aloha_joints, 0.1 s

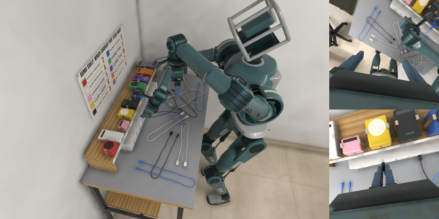R joints 79 12 -91 83 -130 86 -89, 566 -34 151, 47 -16 -87, -31 -95 1, 8. L joints 137 28 -105 92 -49 97 -119, 404 103 464, 0 0 -100, 0 -100 0, 110. Torso joints 423. Base. Camera 502 833 1060, -5 -70 -71, -100 8 -1
[2.384, 0.481, -1.831, 1.602, -0.859, 1.699, -2.069, 1.00, 1.384, 0.217, -1.593, 1.444, -2.266, 1.498, -1.553, 0.08, 0.423, 0.000, 0.000, 0.000]

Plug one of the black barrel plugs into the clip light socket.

[2.384, 0.482, -1.831, 1.603, -0.858, 1.698, -2.069, 1.00, 1.372, 0.208, -1.604, 1.348, -2.277, 1.427, -1.611, 0.00, 0.423, 0.000, 0.000, 0.000]
